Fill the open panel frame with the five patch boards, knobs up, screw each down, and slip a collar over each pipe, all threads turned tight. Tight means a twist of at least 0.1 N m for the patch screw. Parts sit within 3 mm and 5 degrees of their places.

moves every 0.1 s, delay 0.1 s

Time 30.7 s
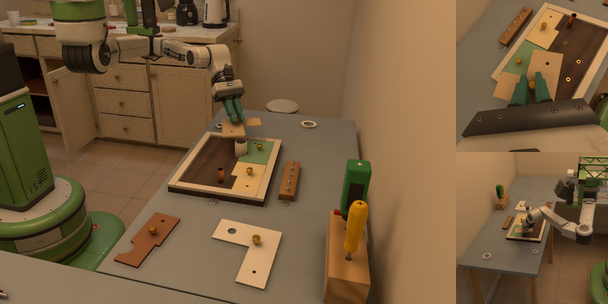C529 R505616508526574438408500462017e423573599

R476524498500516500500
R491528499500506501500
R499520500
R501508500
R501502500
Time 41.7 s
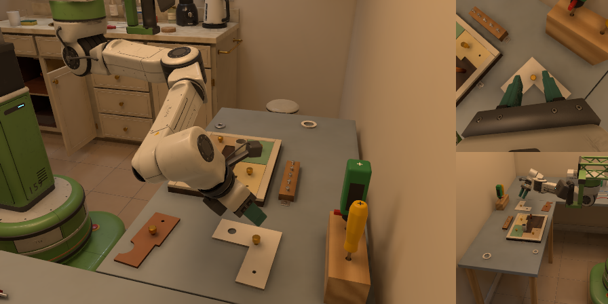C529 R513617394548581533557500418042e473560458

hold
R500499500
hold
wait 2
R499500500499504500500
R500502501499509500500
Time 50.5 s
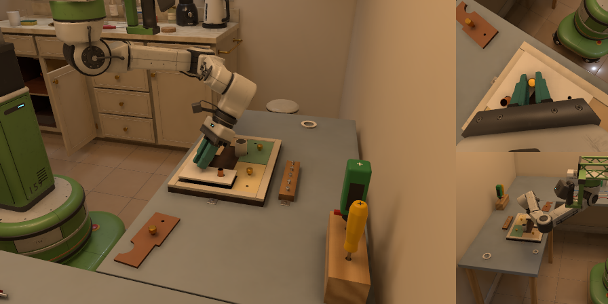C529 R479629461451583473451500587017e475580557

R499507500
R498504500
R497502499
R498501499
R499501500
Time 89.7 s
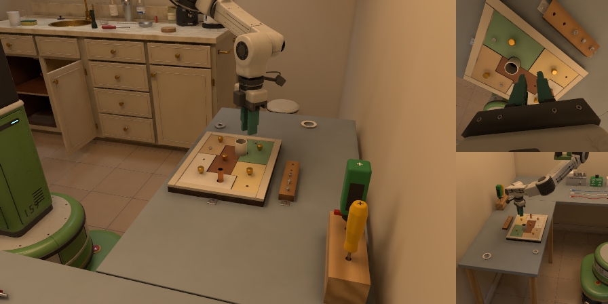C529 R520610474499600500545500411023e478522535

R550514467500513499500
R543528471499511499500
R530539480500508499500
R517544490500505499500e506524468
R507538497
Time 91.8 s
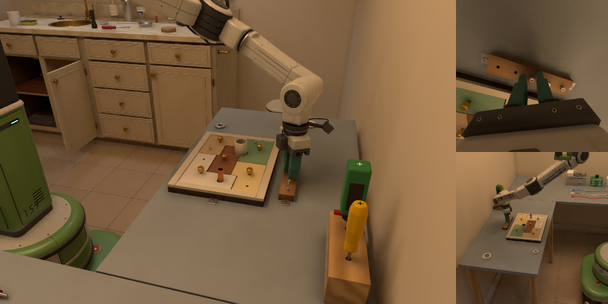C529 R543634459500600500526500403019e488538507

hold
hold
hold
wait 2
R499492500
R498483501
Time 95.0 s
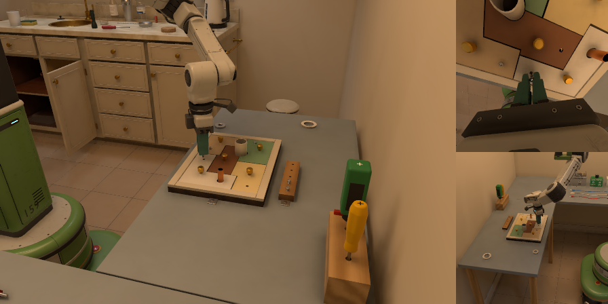C529 R480629482500600500526500403010e457530550

R501506501
R500506500
R500506500
R500506500
R500505500
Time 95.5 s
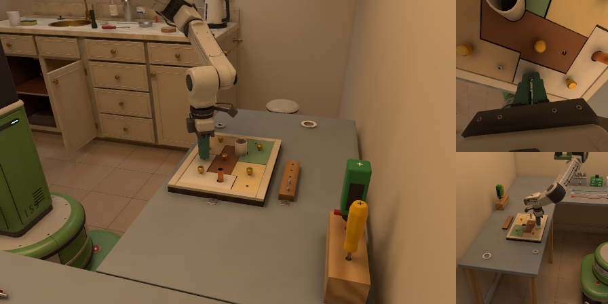C529 R481633482500600500526500403010e457532549

R499503500
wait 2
R500500500500500500510
hold
R500499500
hold
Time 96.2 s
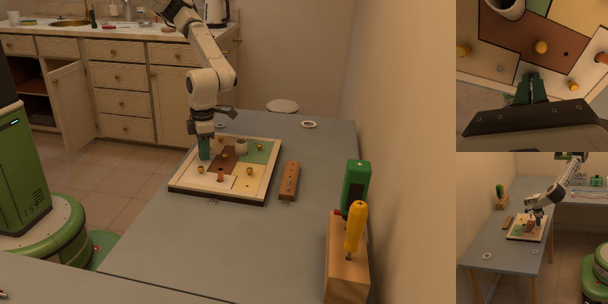C529 R481634482500600500526500403010e457533549

hold
hold
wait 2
R500493500
R502484498500499500503
R511474493500497500500
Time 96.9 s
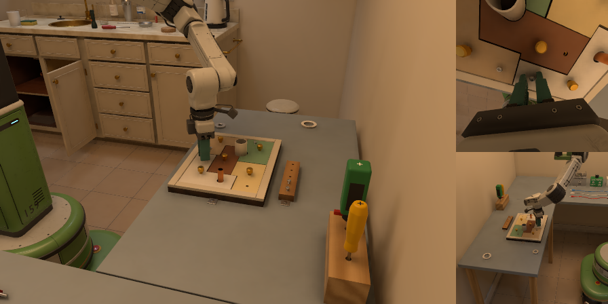C529 R481632482500600500526500403020e457531550

R523469487500494500500
R539478479500490500500
R552491473501487500500
R557498469500486500500
R557499469500486500500
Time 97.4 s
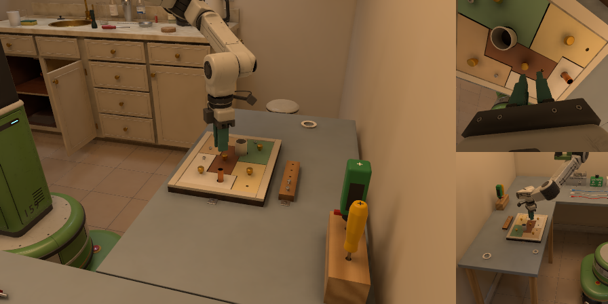C529 R501622472500600500542500409023e471531539

R557499470500486500500
R558500469500485499500e530505457
R558500470500485499500e529503453
R555502471500486499500e525504451
R540515479500490499500e516510458
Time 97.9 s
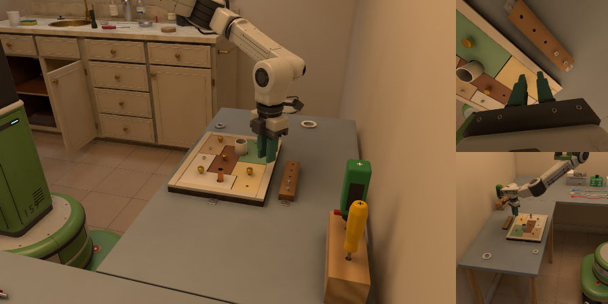C529 R529621457499600500563501422023e484534519

R524527488500494499500e507515468
R511528495
R504521499
R500514501
R500508501
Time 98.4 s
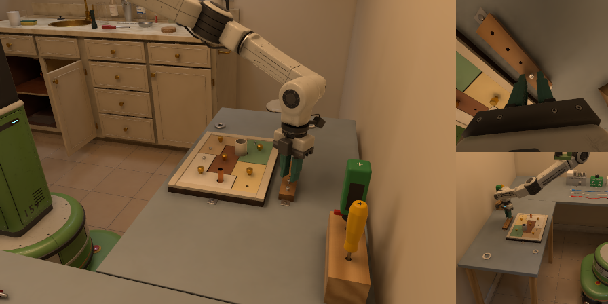C529 R541632450499600500571501429023e488540504

hold
hold
R500500500
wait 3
R500499500500500500477
hold
hold
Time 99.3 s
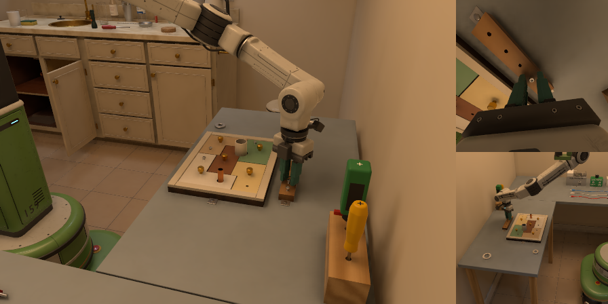C529 R541634450500600500571500429022e488541503

hold
hold
hold
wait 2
R499493500
R498484501
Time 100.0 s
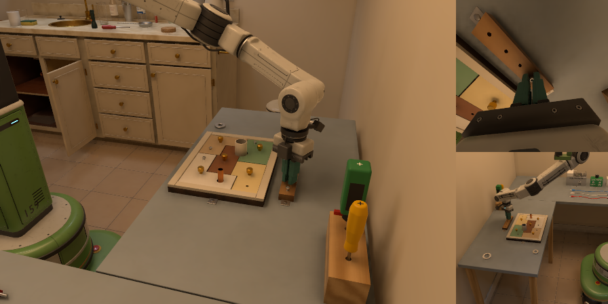C529 R541634450500600500571500429010e488541504

R492472504
R481466507e497481529
R463476514e489485539
R447491520e479495545
R439499523e473500545
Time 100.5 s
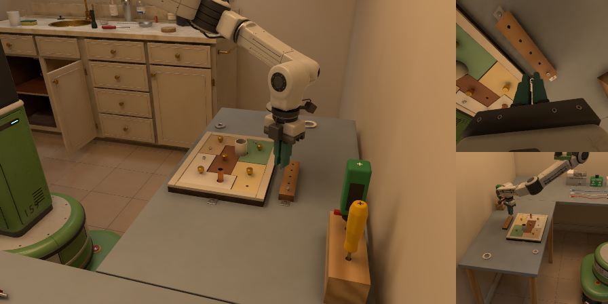C529 R529622455501600500571500429010e483534521

R438500523e472499541
R439501521e472500536
R442504519e473502530
R458513513
R476520507
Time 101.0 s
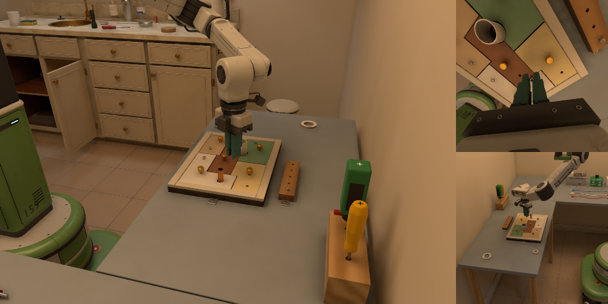C529 R500622465500600500571500429010e471534537

R490517502
R497508501
R500503500
hold
hold
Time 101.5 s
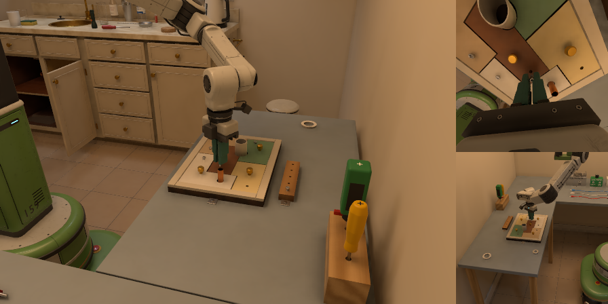C529 R494629467500600500571500429010e467538538

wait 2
R500501501
R501503503
R501504503
R501505503
R500506502
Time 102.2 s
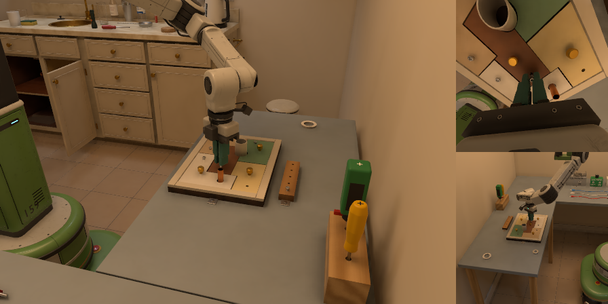C529 R494630468500600500571500429010e467538538

R500507501
R500507500
R500506500
R500504500
R500503500
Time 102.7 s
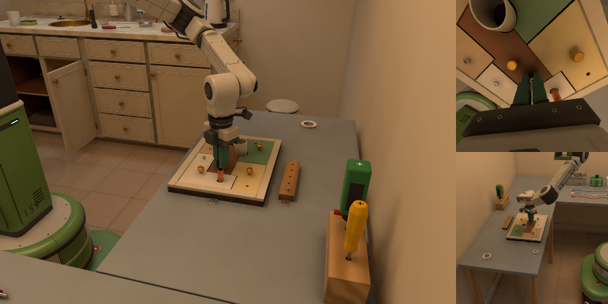C529 R494634468499600500571501429011e466540538

hold
hold
R500500500500500499510
R500499500
hold
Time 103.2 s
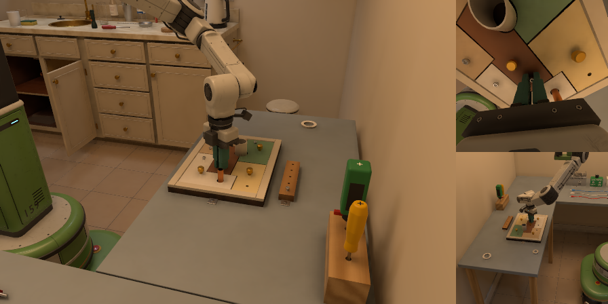C529 R494634468500600500571500429010e466540538

hold
hold
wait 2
R500492500
R501484498500499500503
R510474493500496500500
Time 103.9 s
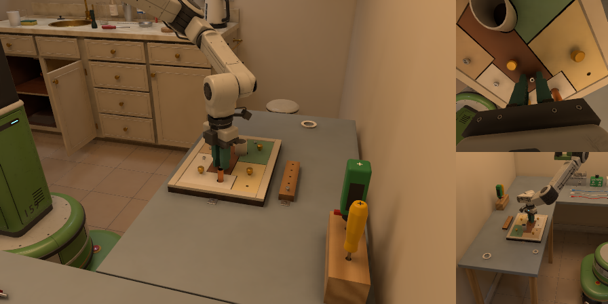C529 R494633468500600500571500429020e466539538

R522469487500493500500
R537477478500488500500
R549491470500483500500
R555498466500481500500e530506456
R556500466500481500500e530502453
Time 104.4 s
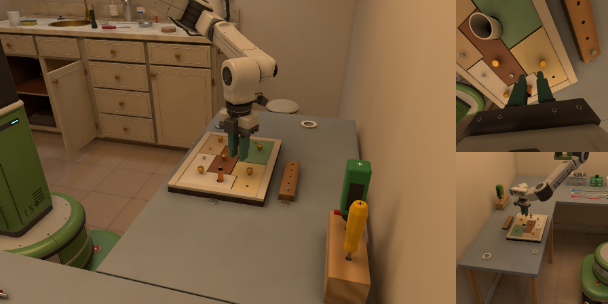C529 R513622457500600500584500446023e479538525

R556500467500481500500
R552503469500482500500
R537516478500487499500
R520529488500493499500
R507529496
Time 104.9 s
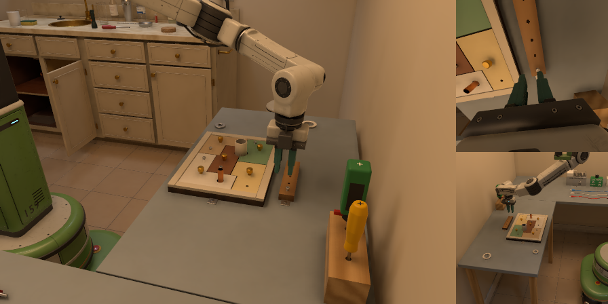C529 R538626442499600500596501473023e488542501

R502520500
R500512501
R500506501
R500503500500500499500
hold
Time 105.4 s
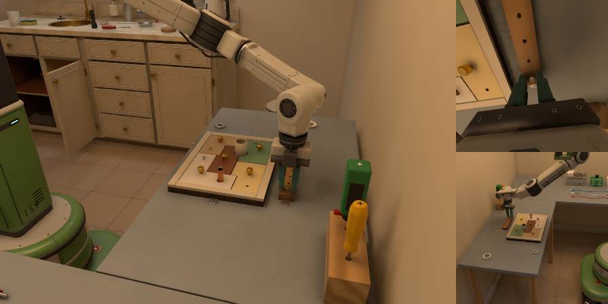C529 R539634442499600500597501474023e487545498

hold
hold
hold
R500499500500500500477
hold
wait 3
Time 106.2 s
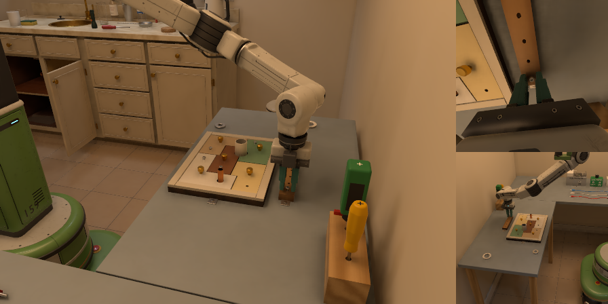C529 R539634442500600500597500474011e487545499

hold
hold
hold
R500493501
R498484501e503490508
R493471501e503485516
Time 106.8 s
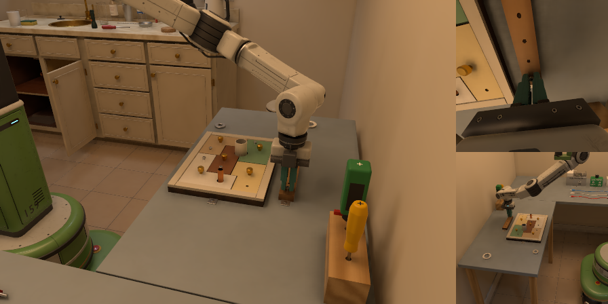C529 R539633442500600500597500474010e487544499

R483465502e500485524
R463476506e492493532
R447493508e484502534
R447507506e483509526
R458514502e486511515
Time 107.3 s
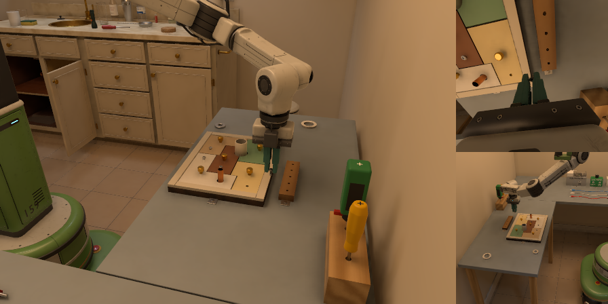C529 R524621444501600500597499474010e484540513

R476517500
R492514500
R498509500
hold
hold
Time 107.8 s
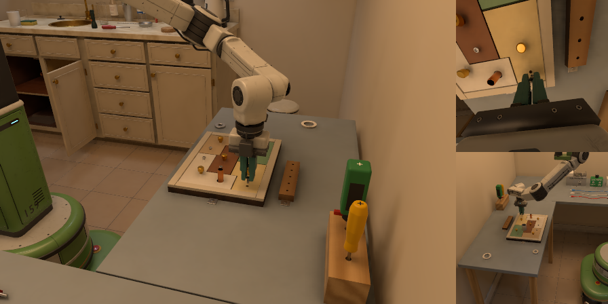C529 R512628445500600500597500474010e480544516

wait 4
R500501502
R499503503
R499505503
R499506502
R499506501
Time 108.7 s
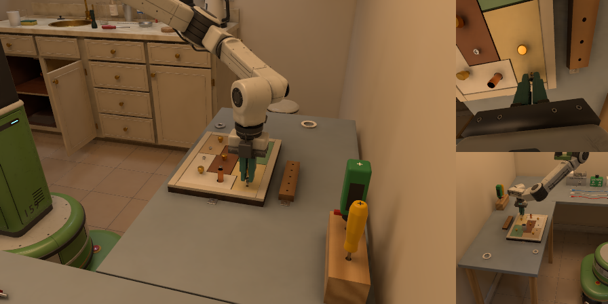C529 R512630446500600500597500474010e479545517

R500507500
R500507500
R499506499
R500504500
R500503500
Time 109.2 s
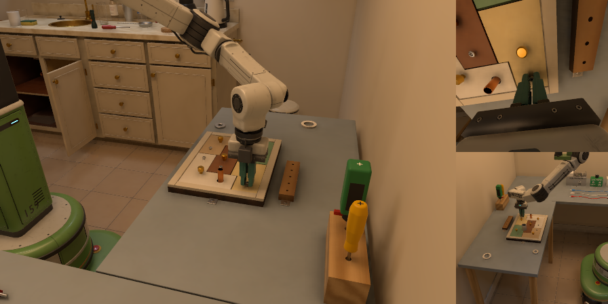C529 R512634446500600500597500474010e478547516

hold
hold
R500500500500500500510
R500499500
hold
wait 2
